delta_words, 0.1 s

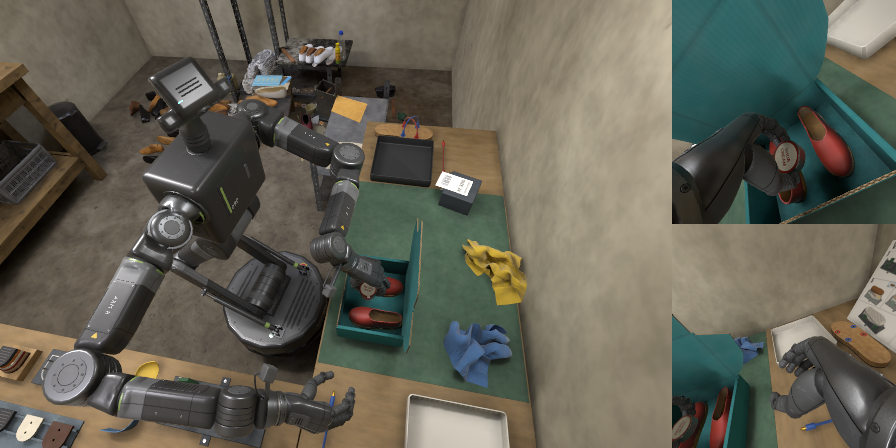R -36 790 128, 51 61 61, 77 0 -64, 40, tips 15 20 124, 21 74 125, 4 75 125, -13 75 122, -27 77 109. L 46 887 395, 1 100 5, -98 0 18, 45, tips 15 -15 124, 24 -75 125, 6 -75 125, -10 -43 56, -22 -42 51. Base. Camera 981, -4 81 58, 100 5 0

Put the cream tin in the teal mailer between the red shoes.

R right 0 open 1t500500500i500500500m500500500r500500500l500500501 L left 2 down 33 away 2 tipaway 0 close 14t501482497i499509499m500509498r500500500l501501500 B500500500
